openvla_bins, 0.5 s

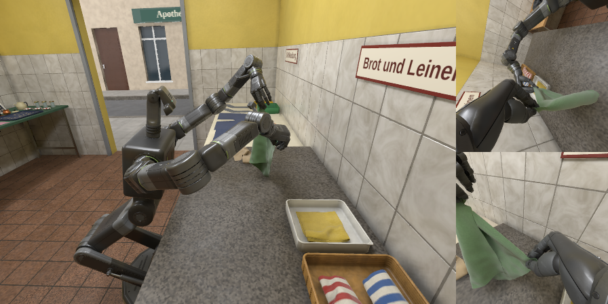R 201 -41 952, 2 53 85, 95 -28 15, 0, tips 15 42 124, 22 50 125, 6 49 125, -13 47 121, -28 49 109. L 166 -220 1064, 45 86 23, 32 -40 86, 0, tips 11 -45 124, 22 -49 125, 6 -53 126, -13 -47 121, -28 -49 109. Base. Camera 604, -3 -91 -41

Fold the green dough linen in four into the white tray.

119 112 106 101 151 117 1 128 128 128 128 128 128 128 128 128 128 128 128 128 128 128 127 136 135 129 129 133 0 128 128 128 128 128 128 128 128 128 128 128 128 128 128 128 128 128 128
